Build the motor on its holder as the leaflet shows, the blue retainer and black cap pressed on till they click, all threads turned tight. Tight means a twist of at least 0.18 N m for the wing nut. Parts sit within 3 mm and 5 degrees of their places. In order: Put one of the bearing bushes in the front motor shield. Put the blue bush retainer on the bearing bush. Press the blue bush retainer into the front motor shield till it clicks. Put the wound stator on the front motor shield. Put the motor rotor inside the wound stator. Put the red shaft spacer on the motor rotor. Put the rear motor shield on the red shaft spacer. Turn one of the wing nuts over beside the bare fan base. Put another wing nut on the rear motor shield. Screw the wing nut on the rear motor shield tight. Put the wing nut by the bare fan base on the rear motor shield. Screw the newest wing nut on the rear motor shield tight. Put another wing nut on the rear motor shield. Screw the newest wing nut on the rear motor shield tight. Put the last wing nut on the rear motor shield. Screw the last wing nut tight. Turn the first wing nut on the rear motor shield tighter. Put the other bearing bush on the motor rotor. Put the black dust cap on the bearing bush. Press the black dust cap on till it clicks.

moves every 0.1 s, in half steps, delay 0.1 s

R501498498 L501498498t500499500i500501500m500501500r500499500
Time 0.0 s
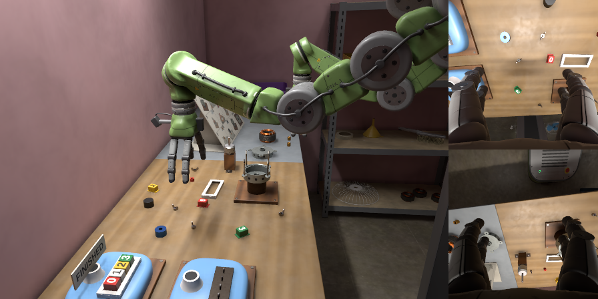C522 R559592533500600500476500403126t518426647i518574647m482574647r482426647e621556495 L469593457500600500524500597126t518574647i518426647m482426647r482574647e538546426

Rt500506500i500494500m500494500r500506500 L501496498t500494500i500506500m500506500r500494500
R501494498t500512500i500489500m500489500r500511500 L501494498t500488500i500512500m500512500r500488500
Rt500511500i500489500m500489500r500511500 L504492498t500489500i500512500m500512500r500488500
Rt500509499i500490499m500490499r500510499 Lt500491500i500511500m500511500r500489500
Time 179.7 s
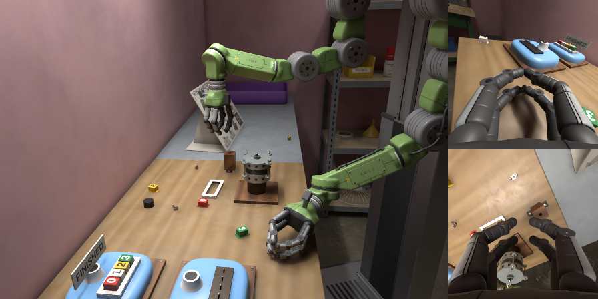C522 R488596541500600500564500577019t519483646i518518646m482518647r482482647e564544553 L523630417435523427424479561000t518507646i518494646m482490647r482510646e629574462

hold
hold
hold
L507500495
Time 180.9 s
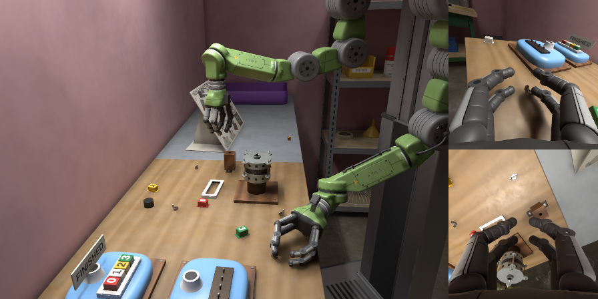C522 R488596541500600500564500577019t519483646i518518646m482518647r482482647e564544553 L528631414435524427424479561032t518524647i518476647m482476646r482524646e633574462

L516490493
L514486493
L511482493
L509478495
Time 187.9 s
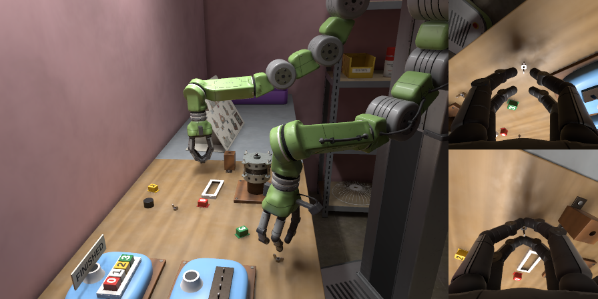C522 R472625544503599491597499524000t518496644i518507646m482504645r482496645e546550555 L524624417492599506436500423020t518518647i518482647m482482646r482518646e597561448

R542466465501432498500
R544468466500432497500
R542468465500432497500e518482484 Le498502499
R542468467500430497500
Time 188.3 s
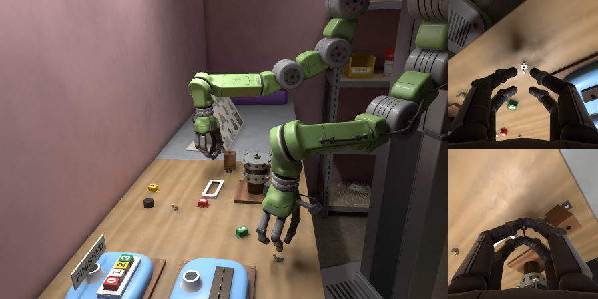C522 R480618537508600494575498567000t518496644i518507646m482504645r482496645e552550551 L524624417492599506436500423020t518518647i518482647m482482646r482518646e597561448

R542468467501430498500
R544470466501432498500
R542468465501432498500
R542468465501432498500
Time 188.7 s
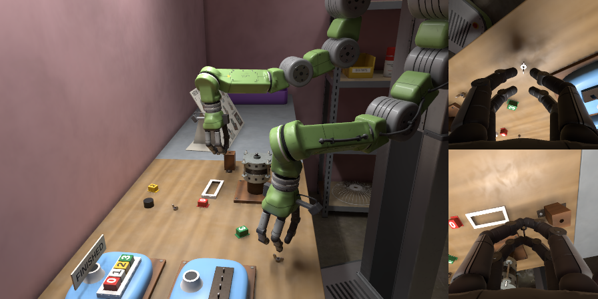C522 R489612530510599500534497594000t518496644i518507646m482504645r482496645e558547548 L523624417492599506436500423020t518518647i518482647m482482646r482518646e597561448

R544468466501432498500
R542468467503432500500
R542468467503432500500
R544468466501432498500t501537469i499447441
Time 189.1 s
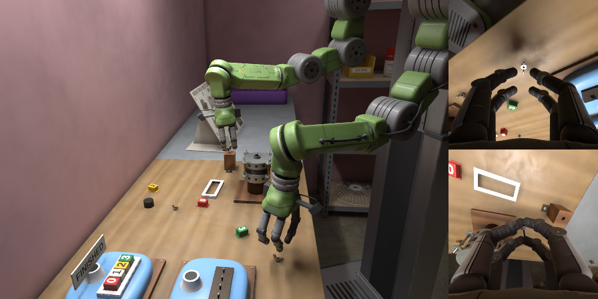C522 R498605523509599506485495599000t518496644i518507646m482504645r482496645e565544545 L524624417492599506436500423020t518518647i518482647m482482646r482518646e597561448

R544468466501432498500
R542468467501432498500
R541470469501436498500
R537476474501442498500
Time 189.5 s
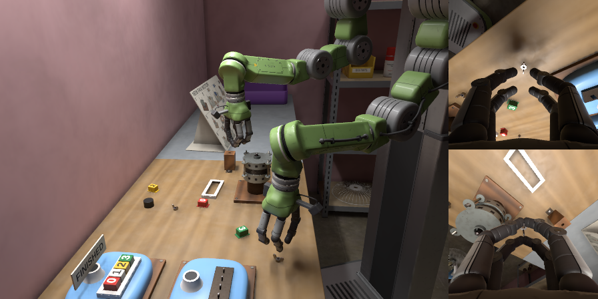C522 R506598516504599511440494579000t519496644i518507646m482504645r482496645e572540544 L524624417492599506436500423020t518518647i518482647m482482646r482518646e597561448

R528494482500460500500
R516514490500478500500e510512500
R505516497500490500500e501518498 Le498496499
Re498510499
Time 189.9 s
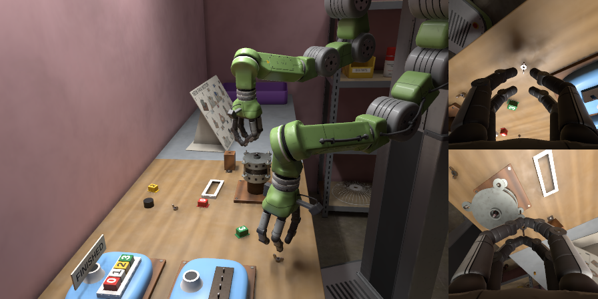C522 R512596512501599512419493558000t519496644i518507646m482504645r482496645e577540544 L524624416492599506436500423020t518518647i518482647m482482646r482518646e597562448

hold
R503500503
hold
hold
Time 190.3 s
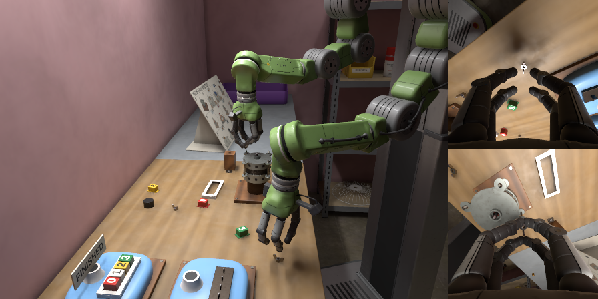C522 R512598511501599512417494556000t519496644i518507646m482504645r482496645e577541544 L524624417492599506436500423020t518518647i518482647m482482646r482518646e597561448

R502508501
R503516500
R504520501
R502518501t499537470i500447440
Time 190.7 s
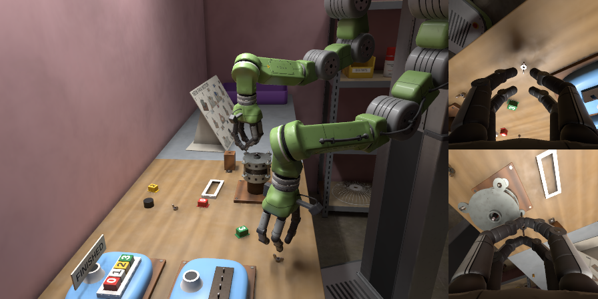C522 R512600511501599513417494556000t519496644i518507646m482504645r482496645e577542544 L524624417492599506436500423020t518518647i518482647m482482646r482518646e597561448

R503512503
hold
hold
R504500501498548499500
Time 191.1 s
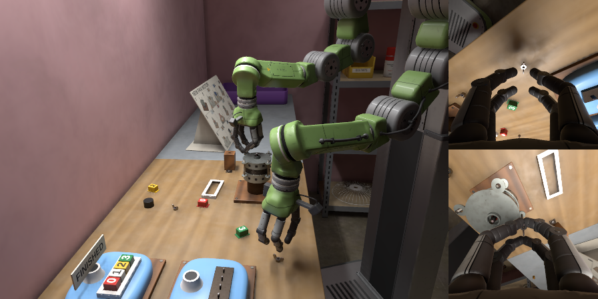C522 R512602511500599513418493556000t519496644i518506645m482504645r482496645e577543544 L523624416492599506436500423020t518518647i518482647m482482646r482518646e597561448

R506502499498598499500
R504502498500622500500
R503502497500624500500
R503502497500624500500
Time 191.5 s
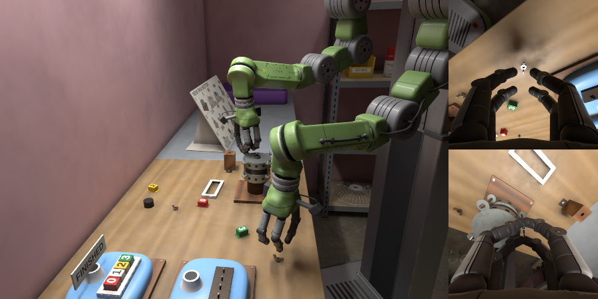C522 R512602510507599510459494591000t518496644i518506645m482504645r482496645e575545543 L524624416492599506436500423020t518518647i518482647m482482646r482518646e597561448

R501502498500624500500
R500502497498624499500
R500502497498624499500
R498502499500624500500
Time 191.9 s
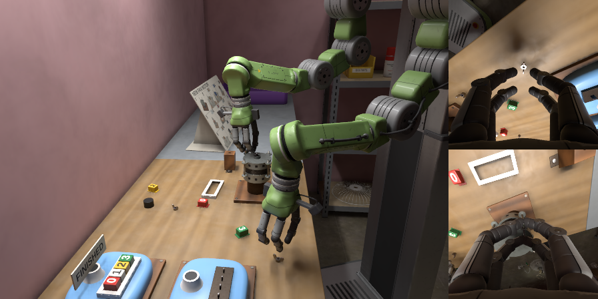C522 R512602509512599501544494590000t518495644i518506645m482504645r482496645e573550544 L524624416492599506436500423020t518518647i518482647m482482646r482518646e597561448

R497502500500624500500
R499502502498624499500
R499502502498624499500
R497502503500624500500
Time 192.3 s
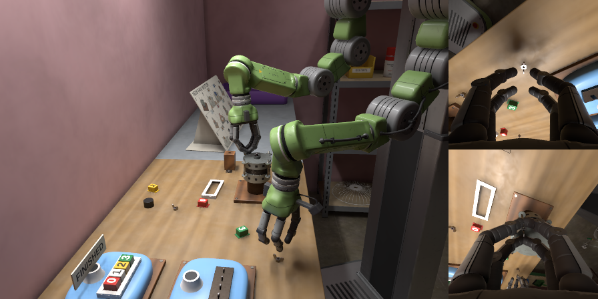C522 R511602509507599490599494512000t518495644i518506645m482504645r482496645e574556546 L524624417492599506436500423020t518518647i518482647m482482646r482518646e597561448

R499502504500624500500
R499502504500622500500
R499502504500622500500
R501502506500624500500
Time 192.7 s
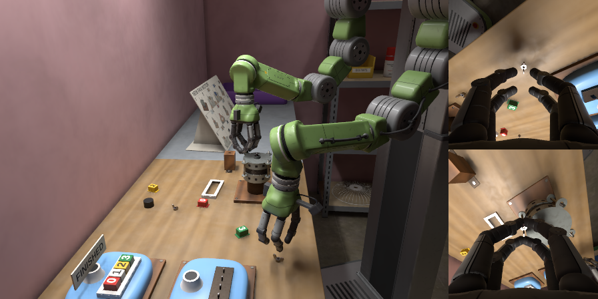C522 R510602509499599488579494439000t518495644i518506645m482504645r482496645e578563548 L524624417492599506436500423020t518518647i518482647m482482646r482518646e597561448

R502502507499624502500
R502502507499624502500
R503502505500624500500
R505502507500624500500
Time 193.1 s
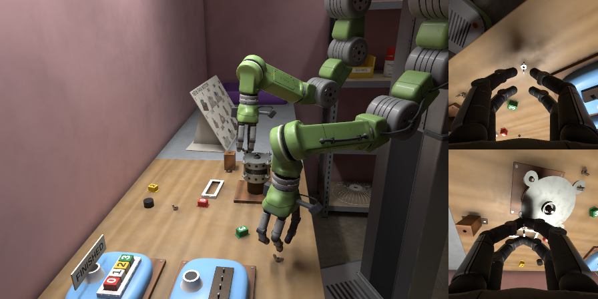C522 R509602510490599493504494400000t518495644i518506645m482504645r482496645e580566548 L524624417492599506436500423020t518518647i518482647m482482646r482518646e597561448

R505502507500624500500
R506502505500624500500
R507502504502624501500
R506502502502624501500
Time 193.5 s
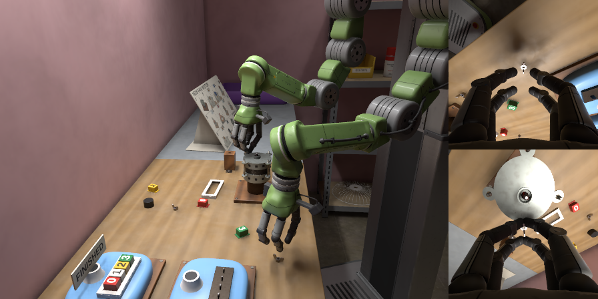C522 R510603512489599504418494443000t518495644i518506645m482504645r482496645e580568546 L524624416492599506436500423020t518518647i518482647m482482646r482518646e597561448

R506502502500624500500
R507502501501622498500
R506502499501614498500t501530479i499453458m500457462r500544461
R504500501500574500500t500511495i499480490m500482491r500519491
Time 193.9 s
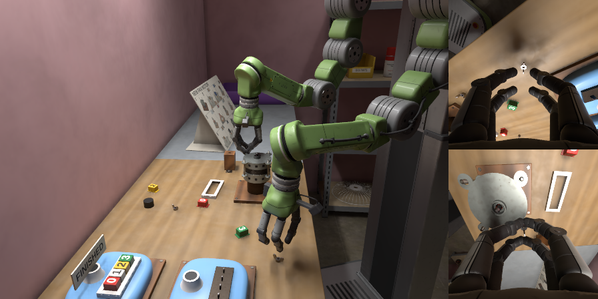C522 R512603511497599512404494526000t518495644i518506645m482504645r482496645e576567543 L524624416492599506436500423020t518518647i518482647m482482646r482518646e597561448

R505500504500530500500t500499500i500500501m500500501r500500501
Ri500501500m500501500r500499500
Rt500499499i500501500m500501499r500499499
Rt500499499i500501499m500501498r500499498
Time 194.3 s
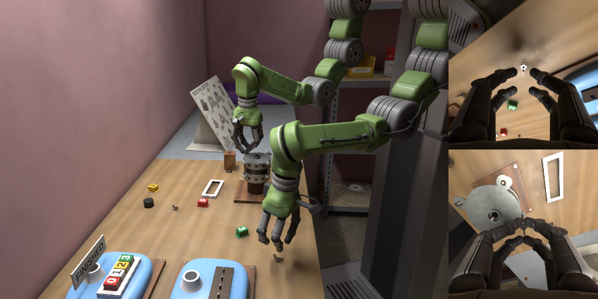C522 R512602511499599512412494547000t518493645i518508646m482507646r482493647e575564543 L524624416492599506436500423020t518518647i518482647m482482646r482518646e597561448

Rt500495500i500506499m500506499r500494499
Rt500486501i500513499m500512500r500487500
Ri500514500m500512501r500488501
Rt500492501i500508501
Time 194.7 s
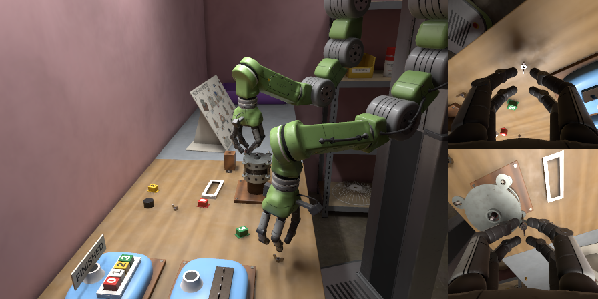C522 R512603512500599512412494547016t518484645i518516645m482514645r482485646e575565543 L524624417492599506436500423020t518518647i518482647m482482646r482518646e597561448

Rt500496501m500504501
Rt500497502m500502501
hold
Rr500499500
hold
R502500501500492500500
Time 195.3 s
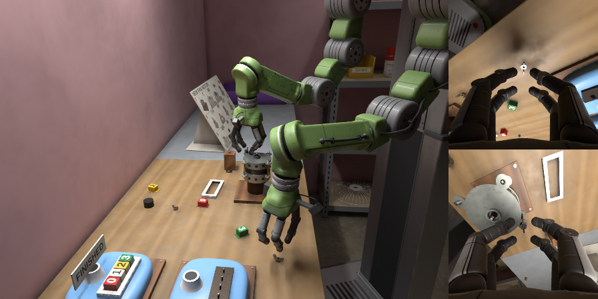C522 R512602512499599512412494547026t518479646i518522646m482521647r482480646e575564543 L524624417492599506436500423020t518518647i518482647m482482646r482518646e597561448

R499498502500452500500
R497496500501406498500
R497496500501382498500
R496496502500378500500
